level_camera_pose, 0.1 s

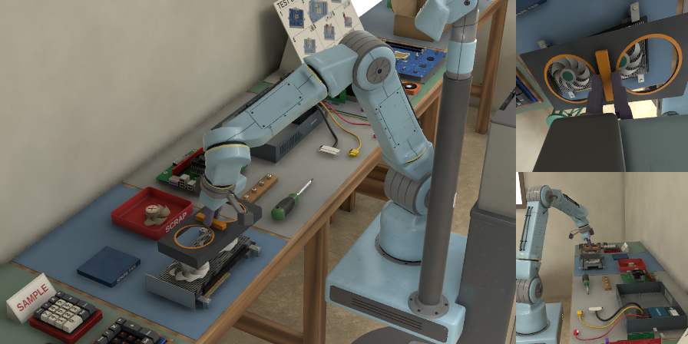R -116 898 1287, -23 96 18, 59 -1 81, 13. Camera 1017, -1 52 85, 100 2 0
R471724572477596518559499581013

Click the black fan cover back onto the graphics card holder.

R467728567476596515552500585000
